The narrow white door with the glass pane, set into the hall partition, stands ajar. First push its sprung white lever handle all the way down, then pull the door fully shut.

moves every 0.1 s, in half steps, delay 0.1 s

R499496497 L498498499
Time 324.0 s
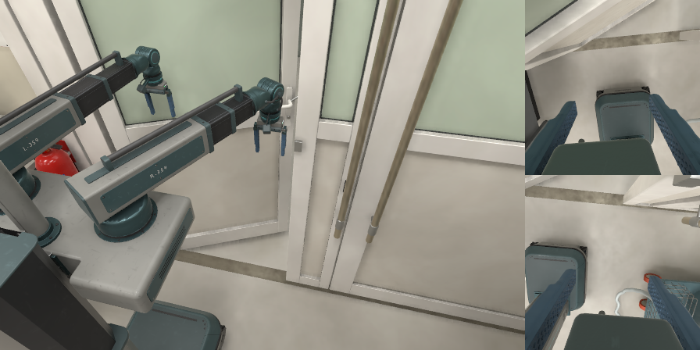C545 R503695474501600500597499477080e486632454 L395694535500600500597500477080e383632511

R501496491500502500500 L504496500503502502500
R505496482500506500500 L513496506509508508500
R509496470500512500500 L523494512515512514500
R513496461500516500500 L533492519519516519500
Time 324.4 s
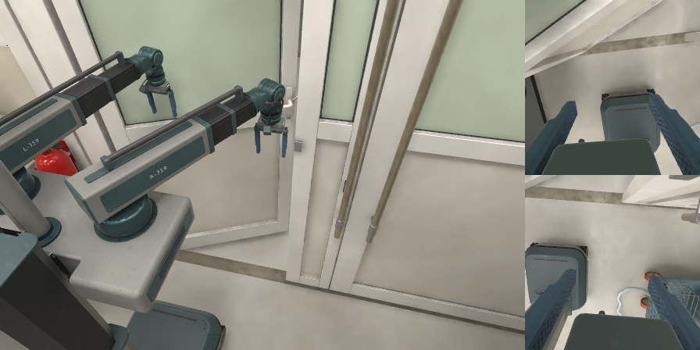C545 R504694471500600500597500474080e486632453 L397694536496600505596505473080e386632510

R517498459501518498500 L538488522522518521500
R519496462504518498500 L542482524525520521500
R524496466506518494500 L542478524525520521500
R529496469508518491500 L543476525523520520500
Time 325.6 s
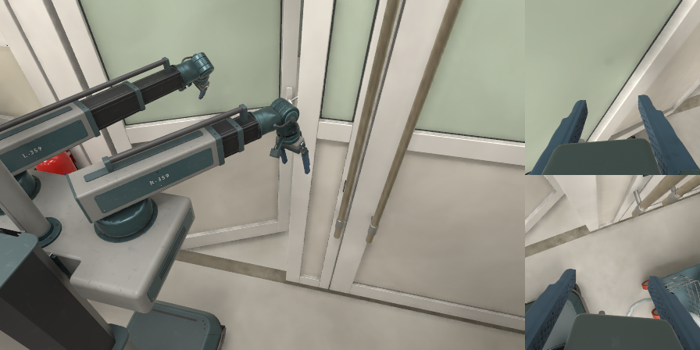C545 R527692451523596516576493435080e491632427 L431676554470570564562566457056e431632496

R525488464508518491500 L561446523527518517500
R519490460506518494500 L564442522527518517500
R512492455504518498500 L567440521527520517500
R506494454503518499500 L568438520527518517500
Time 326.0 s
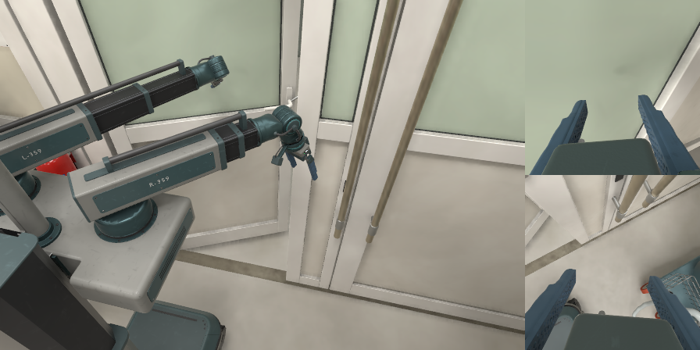C545 R532691443529594517566493425080e491632419 L446665559472552581546581464056e443632492

R501496453503518499500 L572436518527518517500
R500498452503518499500 L573436516526518519500
R500498452503518502500 L575434512526518519500
R499496454503516502500 L578432512527518517500
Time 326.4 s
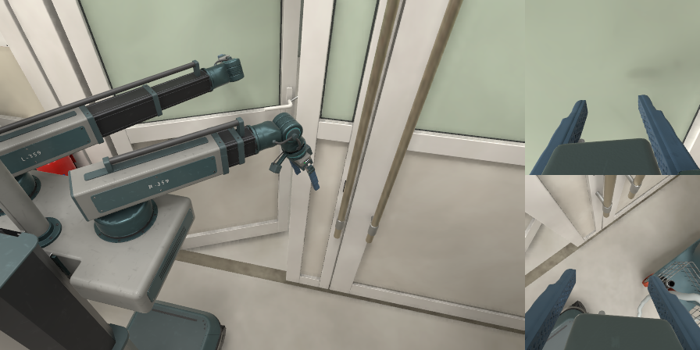C545 R533691434531594515556495418080e490632414 L460653562477534591532591474056e452632490

R498496456502516501500 L580432508527518517500
R498496456502518501500 L584432506528518520500
R496496455502518501500 L586432503528518520500
R496496455502516501500 L588432499526518519500
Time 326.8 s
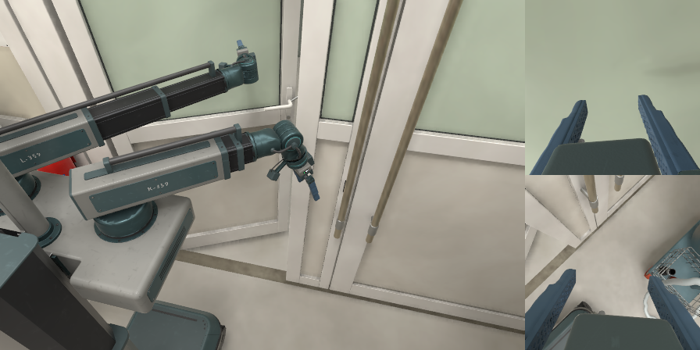C545 R533691423532594513544498410080e489632405 L482638564488509599513599492056e467632488

R495496459502516501500 L589434498526518519500
R495496459503516499500 L590434496528516520500
R494498465503514499500 L577444495525514516500
R495498475502510501500 L556460493519510512500
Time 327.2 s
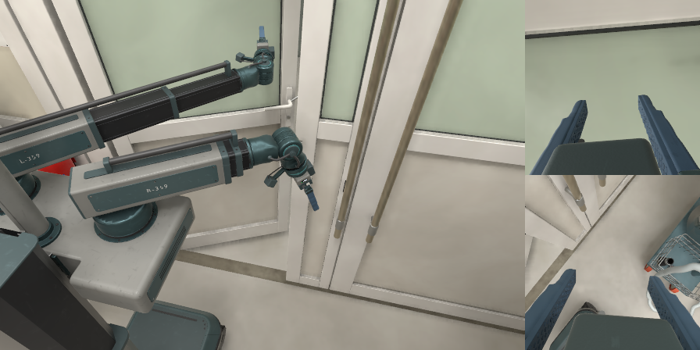C545 R533691415532594511534500406080e488631401 L500627564499491600501600509056e476631488

R495496485 L532474494510506506500
hold
hold
hold
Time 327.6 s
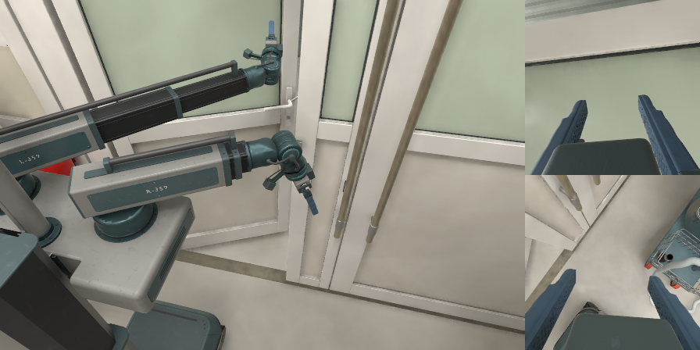C545 R532691413532594511531500405080e487631398 L506623563503485599497599515056e482631489

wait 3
R495496497 L494496498
L492496497
hold
hold
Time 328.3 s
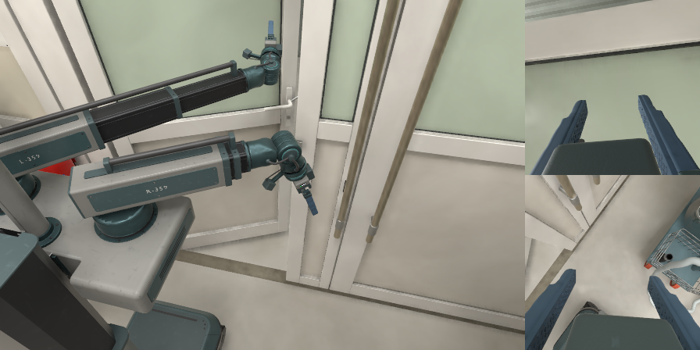C545 R532691413532594511531500405080e487631398 L505623563503485599497599515056e481631488

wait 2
R497502498 L497500498
R497508498e499512502 L497506498e500512500
R498516499e499520502 L497514498e500520500
R497522501e499526502 L497522498e500526500
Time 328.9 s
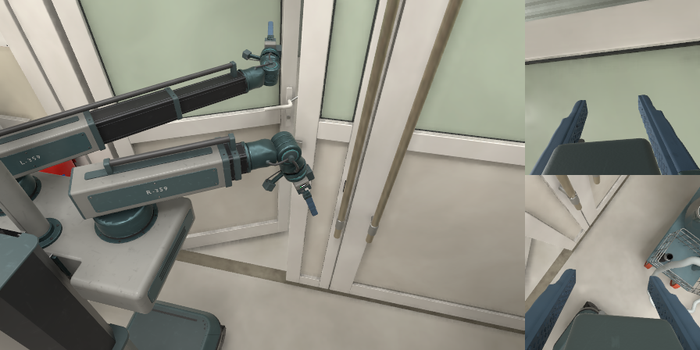C545 R532692412532594511531500405080e487633398 L505624563503485599497599515056e481633488

R497528501e497534501 L497528498e500534500
R497534498e500538500 L498534499e500538500
R497542498e502540501 L498540499e500540500
R498548499e503544502 L497546498e498544499
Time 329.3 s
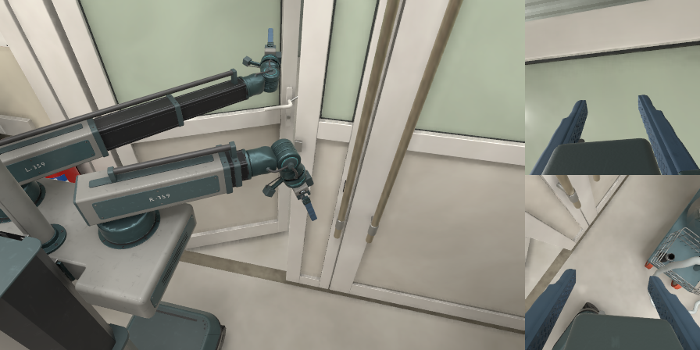C545 R532700413532594511531500405080e487642398 L505632563503485599497599515056e481642488

R498554499e508544503 L497552498e498544499
R497552498e503544502 L497550498e498544499
R497550498e500544500 L497546498e500544500
R497550498e500544500 L497544498e500544500
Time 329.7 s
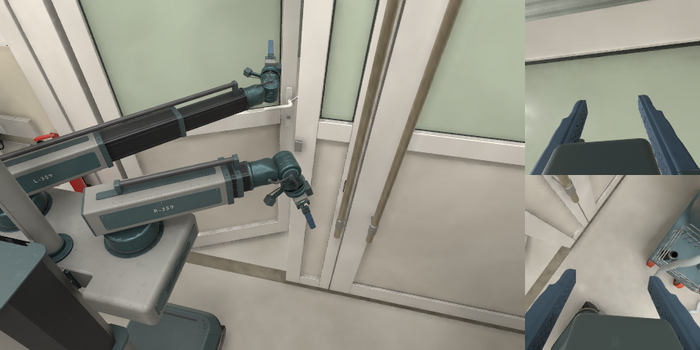C545 R532710413531595510531500405080e488652398 L505643563503487599497599514056e481652488

R498550499e500544500 L497544498504500500500e500544500
R498548499e500544500 L497542498e500544500
R498552499e502544501 L498546499e500544500
R497552498e502544501 L498546499e500544500
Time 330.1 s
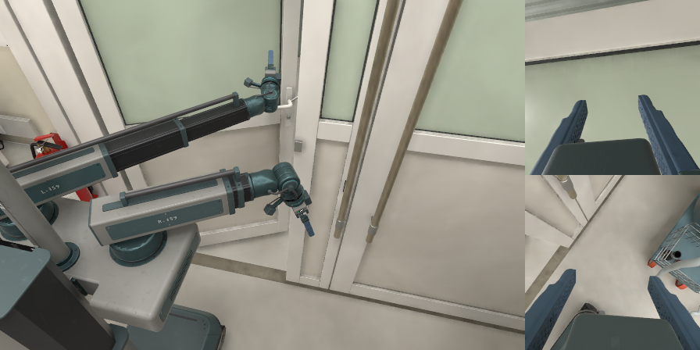C545 R532720413531595510531500405080e488662398 L505652563503486599497599514056e481662488

R497552498e500544500 L497546498e500544500
R497552498e500544500 L497546498e498544499
R498548499e499544502 L497542498e500544500
R498548499e499544502 L497542498e500544500
